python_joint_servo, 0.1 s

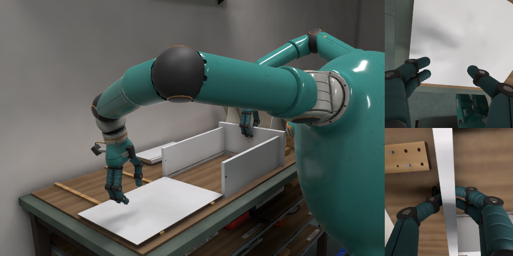R joints 120 67 -109 110 105 -67 -29, 457 -205 122, -1 -2 -100, 2 100 -2, 9, tips 0 -12 145, 12 14 145, -12 14 146. L joints 90 100 -89 99 -65 67 -65, 431 439 109, 2 -22 -98, 24 -95 21, 60, tips 0 39 145, 12 -38 147, -12 -38 146. Torso joints 450. Base. Camera -258 976 480, 64 -73 -24, -76 -65 -3
right.servo_j([2.102, 1.175, -1.906, 1.919, 1.827, -1.161, -0.502])
right.gripper.move(0.009)
right.move_thumb(0.000, -0.012, 0.145)
right.move_index(0.012, 0.014, 0.145)
right.move_middle(-0.012, 0.014, 0.146)
left.servo_j([1.576, 1.753, -1.558, 1.720, -1.130, 1.170, -1.127])
left.gripper.move(0.060)
left.move_thumb(0.000, 0.039, 0.145)
left.move_index(0.012, -0.038, 0.147)
left.move_middle(-0.012, -0.038, 0.146)
torso.move(0.450)
base.move(0.000, 0.000, 0.000)

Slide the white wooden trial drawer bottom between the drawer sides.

right.servo_j([2.094, 1.170, -1.908, 1.913, 1.829, -1.156, -0.505])
right.gripper.move(0.000)
right.move_thumb(0.000, 0.017, 0.128)
right.move_index(0.012, -0.011, 0.132)
right.move_middle(-0.012, -0.009, 0.134)
left.servo_j([1.553, 1.679, -1.620, 1.480, -1.031, 1.201, -1.538])
torso.move(0.451)
